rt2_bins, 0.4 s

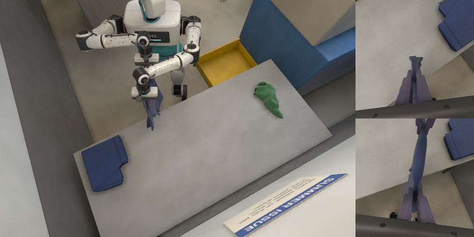R 401 -4 1123, 37 1 -93, 4 -100 0, 11. L 589 5 1120, 26 1 -97, 4 -100 0, 9. Base. Camera 999 210 2154, -33 -4 -94, -4 100 -2

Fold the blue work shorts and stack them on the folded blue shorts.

0 128 144 128 129 128 137 244 128 151 128 128 128 137 243 128 128 117
